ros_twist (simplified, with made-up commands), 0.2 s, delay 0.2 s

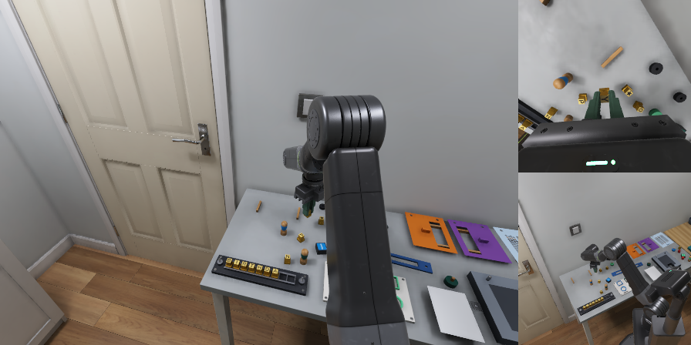R 491 413 880, 0 0 -100, 99 -14 0, 14. Base. Camera -105 65 1507, 58 58 -57, 71 -71 0

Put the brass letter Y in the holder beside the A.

twist: {linear: {x: -0.234, y: -0.086, z: 0.032}, angular: {x: 0.01, y: -0.01, z: 0.65}}
gripper: {position: 0.000}
cmd_vel: {linear: {x: 0.000, y: 0.000}, angular: {z: 0.00}}
